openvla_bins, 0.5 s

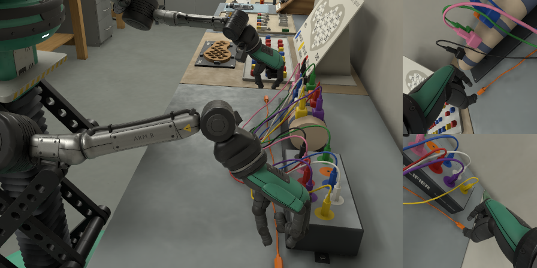R 125 167 627, -2 95 30, 99 5 -10, 11, tips 15 28 124, 15 65 125, 6 44 74, -10 40 66, -21 39 60. L 199 -147 1182, 3 66 75, -99 -6 8, 11, tips 16 -28 124, 15 -65 125, 7 -43 74, -10 -40 66, -21 -39 59. Base. Camera 508, 1 -87 -49

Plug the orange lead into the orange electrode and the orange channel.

129 150 138 128 128 128 29 128 128 128 128 128 128 128 128 128 128 128 128 128 128 128 128 148 140 126 132 130 31 128 128 128 128 128 128 128 128 128 128 128 128 128 128 128 128 128 128
